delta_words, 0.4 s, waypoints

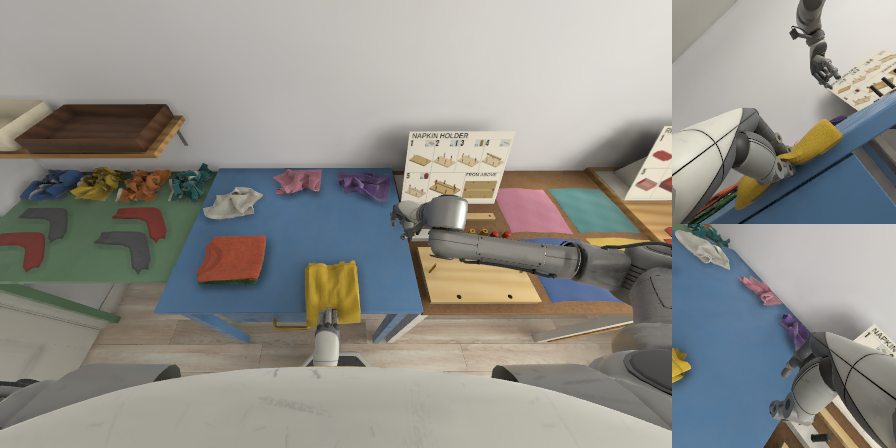R 205 609 418, 0 100 0, -34 1 94, 24, tips 14 23 134, 16 78 135, 7 47 80, -11 43 71. L -13 735 181, -1 57 82, 0 82 -57, 0, tips 17 -40 135, 25 -56 136, 7 -57 137, -11 -54 132. Base. Head 0 54. Camera 1529, 0 81 59, 100 0 0

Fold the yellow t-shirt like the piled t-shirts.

R right 0 open 1t500500500i500500500m500500500r500500500 L left 2 up 23 away 6 tipnear 3t503478492i497513495m499509496r500502499 B500500500
